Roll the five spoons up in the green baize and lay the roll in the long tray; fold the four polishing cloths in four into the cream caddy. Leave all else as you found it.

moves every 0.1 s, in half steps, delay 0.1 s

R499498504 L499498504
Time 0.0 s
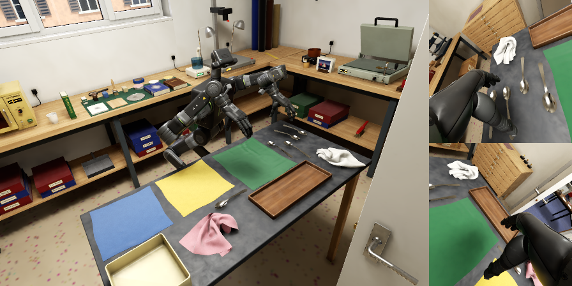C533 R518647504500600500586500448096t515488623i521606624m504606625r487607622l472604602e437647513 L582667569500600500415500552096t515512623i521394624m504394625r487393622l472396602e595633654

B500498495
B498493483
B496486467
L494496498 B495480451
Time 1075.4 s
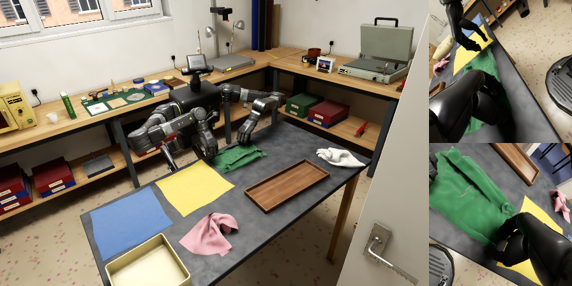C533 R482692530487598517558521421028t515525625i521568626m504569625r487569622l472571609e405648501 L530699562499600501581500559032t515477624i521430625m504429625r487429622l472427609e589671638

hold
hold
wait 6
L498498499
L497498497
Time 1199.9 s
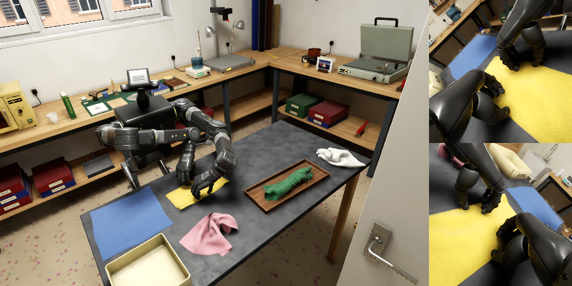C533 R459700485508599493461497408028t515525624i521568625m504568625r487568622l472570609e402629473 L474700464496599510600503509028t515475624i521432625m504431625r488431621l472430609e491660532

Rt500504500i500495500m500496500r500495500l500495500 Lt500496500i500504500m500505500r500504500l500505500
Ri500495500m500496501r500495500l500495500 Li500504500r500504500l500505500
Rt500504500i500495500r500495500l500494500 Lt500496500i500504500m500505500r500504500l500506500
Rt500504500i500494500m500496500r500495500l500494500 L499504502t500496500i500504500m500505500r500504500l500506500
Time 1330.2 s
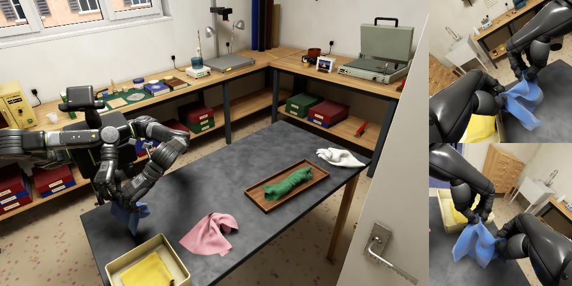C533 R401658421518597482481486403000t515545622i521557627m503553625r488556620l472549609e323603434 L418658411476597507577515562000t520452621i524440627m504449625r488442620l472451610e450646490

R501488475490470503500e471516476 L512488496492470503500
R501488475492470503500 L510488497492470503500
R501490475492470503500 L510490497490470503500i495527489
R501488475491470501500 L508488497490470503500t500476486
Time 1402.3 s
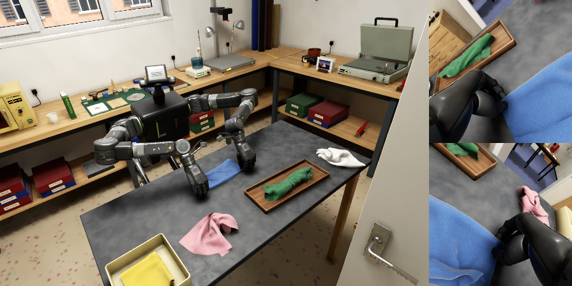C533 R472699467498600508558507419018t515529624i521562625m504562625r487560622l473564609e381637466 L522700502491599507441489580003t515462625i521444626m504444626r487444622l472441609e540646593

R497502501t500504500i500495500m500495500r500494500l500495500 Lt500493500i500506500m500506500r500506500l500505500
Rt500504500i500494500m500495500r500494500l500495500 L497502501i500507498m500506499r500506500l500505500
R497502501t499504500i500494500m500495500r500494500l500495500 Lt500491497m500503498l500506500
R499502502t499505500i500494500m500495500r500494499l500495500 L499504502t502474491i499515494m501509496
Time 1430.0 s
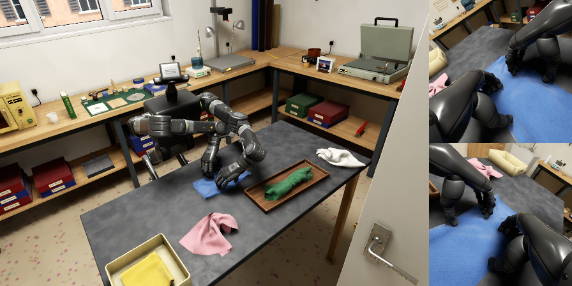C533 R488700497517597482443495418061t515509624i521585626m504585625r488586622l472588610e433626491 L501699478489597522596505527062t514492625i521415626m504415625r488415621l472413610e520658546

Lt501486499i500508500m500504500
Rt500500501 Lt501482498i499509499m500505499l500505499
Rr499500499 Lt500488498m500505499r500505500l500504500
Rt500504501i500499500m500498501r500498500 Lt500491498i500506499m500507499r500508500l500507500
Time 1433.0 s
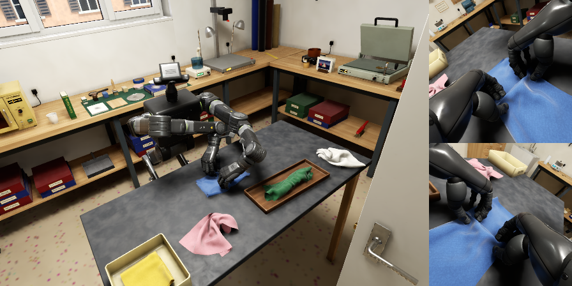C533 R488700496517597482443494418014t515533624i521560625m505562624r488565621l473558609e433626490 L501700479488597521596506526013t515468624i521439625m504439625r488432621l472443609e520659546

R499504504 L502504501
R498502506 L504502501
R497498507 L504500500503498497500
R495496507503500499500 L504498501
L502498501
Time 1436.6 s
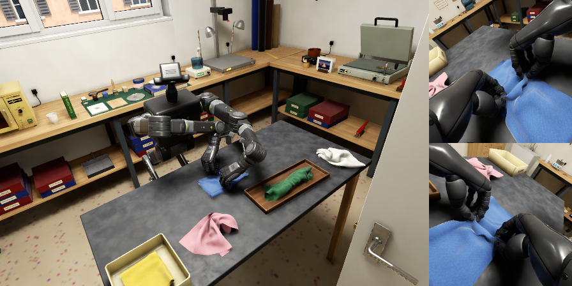C533 R488699497517597483443495418000t517544622i523557626m503554624r488552620l473553609e433626490 L502699479489597523596505527000t516454621i522443626m503446625r488442620l472448609e520657546

R497482503 L497482501r500501500
R497478503498500499500l500499500 L497480503t504476487i499522490m502509495l500501500
R497478503m501494497l500499500 L497478503497502501500i491519492m502508496
R497478501i490480492 L499478504r500501500
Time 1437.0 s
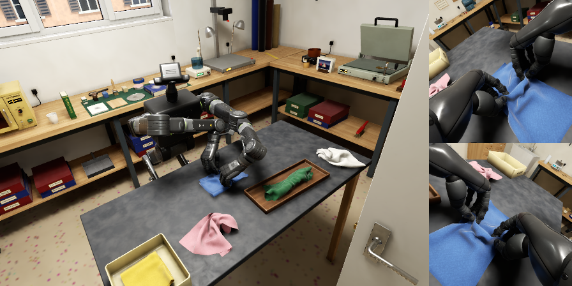C533 R488696497518597482443495418000t519546621i530556626m504551623r488552620l473552609e432624490 L501696478489597523596505527000t517452621i524443626m504448624r488443620l472449609e520656546

R497480501l500499500 L497478503i500524490m501508496
R497482501t501524487i492478491m500494498 L497482503
R499486504i500473489 L497486501r500501500
L499492502
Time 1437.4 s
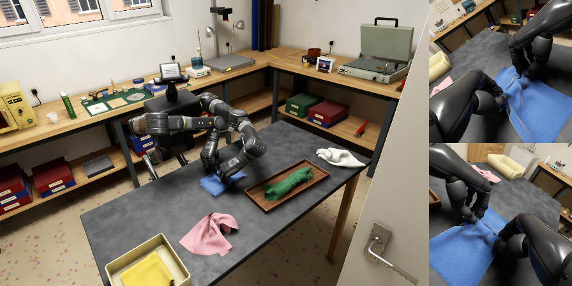C533 R488693497517597482443495418000t518547621i516561627m504550623r488552620l473551609e431623491 L501693478489597522596505526000t521451621i518440627m505452623r488444620l472450609e520654546

R499496502t502525486m501494497l500499500 Ll500501500
Ri499472488 Lt499477487r500501500
hold
hold
Lm500504498r500501500
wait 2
Lr500501500
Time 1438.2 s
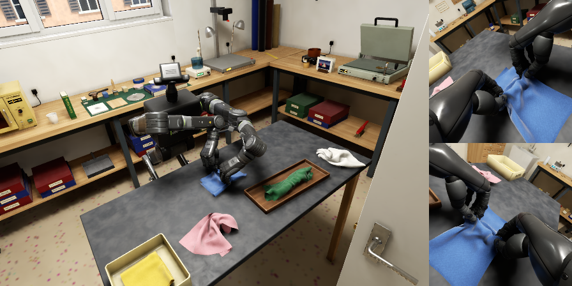C533 R488692497517597482443495418000t520548621i521561628m504549623r488552620l473550609e431622491 L501692478489597522596505526000t521451621i518440627m504454622r488447620l472451609e519654546

hold
hold
Lr500501500
hold
hold
Lr500501500
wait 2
Lr500501500
hold
Lr500501500
Lr500501500
R499496502 L499496504
R499492502 L499492504r500501500
R497482501 L499484504r501501500
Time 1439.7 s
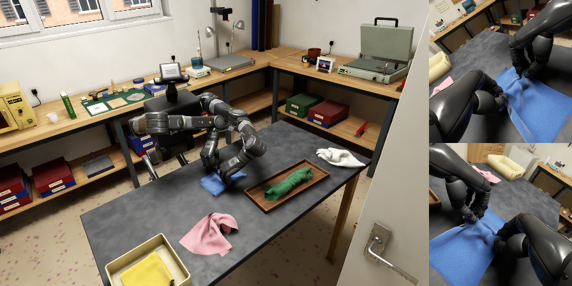C533 R488692497517597482443495418000t520548621i521561628m504549623r488552620l473550609e431622491 L501692478489597522596505526000t521451621i518440627m504454622r488449620l472451609e519654546

R497472501e493482506 L497472503
R497462501e490464515 L497462503r500501500
R499456502e490456522 L497454503
R499450502e487460518 L499450504500498500500i501526489
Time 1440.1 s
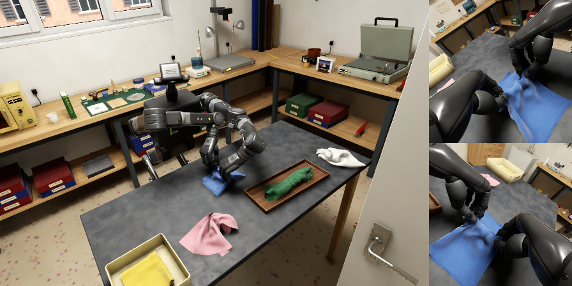C533 R488685497518597482443495418000t520548621i521561628m504549623r488552620l473550609e429616493 L501685478489597522596505526000t521451621i518440627m504454622r488450620l472451609e518650545

R499446502500498500500e482466513 L500446504r500501500
R498444499500494500500e480460518 L500444504500496500500
R497442497500492500500e475456521 L500442504500492500500r500501500
R497440497500490500500e473462515 L503442503500490500500r500501500
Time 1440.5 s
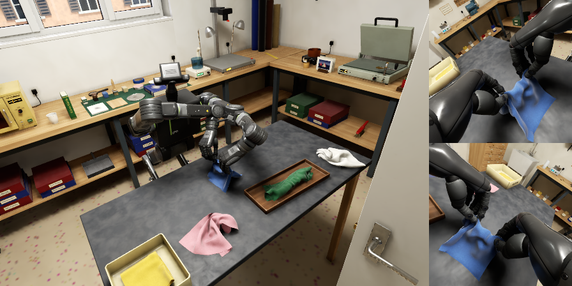C533 R488675496518597483446495416000t520548621i521561628m504549623r488552620l473550609e425608497 L502675478488597522595505529000t524451621i522440627m505456621r488451620l472451609e516644545

R497440497499488502500 L507442505500488500500m500501500
R497444492497486501500 L507446505500484500500r500501500
R497454490497482501500 L509454505497480501500r500501500
R498462489497476503500 L513462505497476503500
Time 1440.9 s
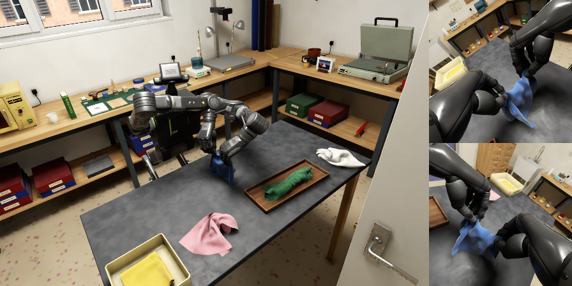C533 R488665495519597483453494412000t520548621i521561628m504549623r488552620l473550609e421604498 L503666478486597521593505537000t524451621i522440627m504456621r488452620l472451609e515640546

R500470489496472505500 L515470506494474504500r500502499
R499476485494470504500 L515476506494470504500
R499482485494470504500 L514482508494468504500e563502549
R500484483492468503500 L514484508493468506500e559502554
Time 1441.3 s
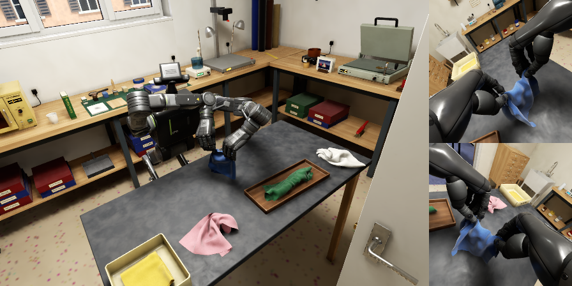C533 R488660492519597484471490405000t520548621i521561628m504549623r488552620l473550609e415602496 L506660479481597514584509554000t524451621i522440627m504456621r488454619l472451609e527639553

R499486485492468503500 L514486508493468506500
R500486483492468503500 L514486508492468503500
R500486483493470502500 L512486507492468503500
R502488484493468502500 L512486509492468503500
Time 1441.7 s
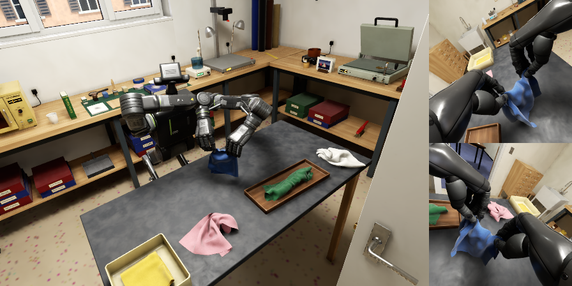C533 R488657488520597484494485401000t520548621i520561628m504548623r488552620l473550609e407603493 L509658479475597504568515572000t523451621i523440627m504456621r488454619l472451609e540640566

R502488484493468502500 L510488508492468503500
R503488482493468502500 L510490508493470502500
R503488480493470502500 L508490507493470502500
R503490480493470502500 L508488507493468502500
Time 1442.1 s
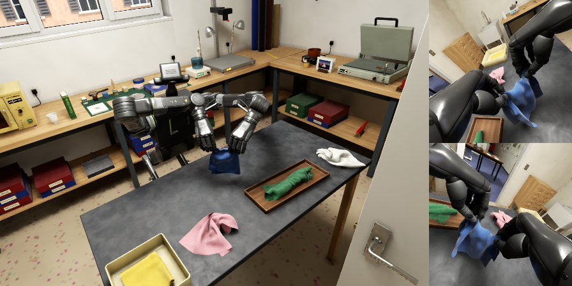C533 R489656485522596484514481403000t520548621i520561628m504548622r488552620l473550609e402604490 L511656480474596495553519582000t523451621i523440627m504456621r488454619l472451609e545640573

R503490482492470499500 L507488509491468501500e521484542
R504490482492468499500 L507490509491468501500e518482543
R504490482492468499500 L505490508492470499500e514482542
R505490481492468499500 L505490508492470499500e510478536
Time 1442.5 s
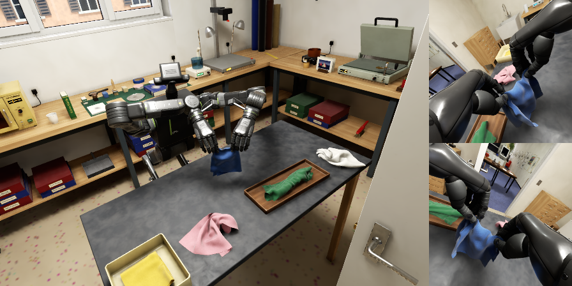C533 R490654481525596484534476409000t520548621i520561628m504548622r488552620l473550609e395607486 L513654481475596484534524591000t523451621i523440627m504456621r488454619l472451609e549637582

R505490481492470499500 L505490508492468499500e507476533
R507490481493470497500 L503490508494468500500
R507490481493468497500 L502490507494468498500
R507490481494468498500 L502490507493468497500
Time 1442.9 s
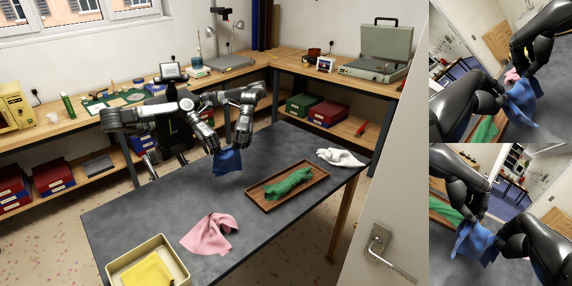C533 R492652477529594485554470421000t520548621i520561628m505548622r488552620l473550609e387612482 L514653482481595474512529595000t523451621i523440627m504456621r488454619l472451609e551632590

R510490480493468497500 L502490507493468497500
R510490480493470497500 L501490509493470497500
R511490483493470495500 L500490506494470498500
R510490485493470495500 L500492506495470496500e489470507
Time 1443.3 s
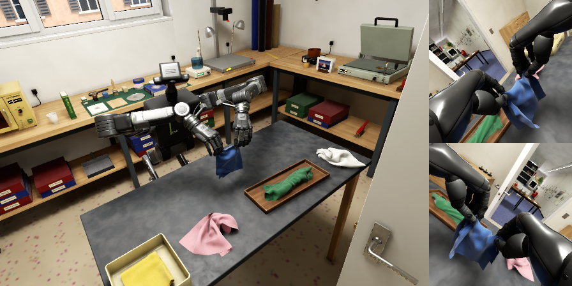C533 R494651473533594486567467434000t520548621i520561628m505547622r488552620l473550609e384616480 L515651483488593466495533594000t523451621i523440627m504456621r488454619l472451609e551628593

R508492486495472496500 L498492506495472496500e487470501
R507494488497478497500 L498492506495476496500
R505492491497484497500 L499492504496484499500
R503494497 L499496502498490499500
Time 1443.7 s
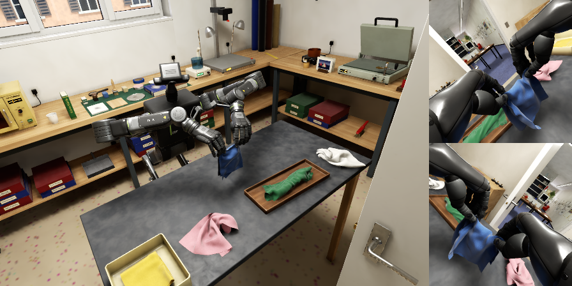C533 R496650470537592490577463449000t520548621i520561628m505547622r488552620l473550609e381621478 L515650483497592462478537590000t523451621i523440627m504456621r488454619l472451609e548622594

R500496500498496499500
hold
hold
R499498502
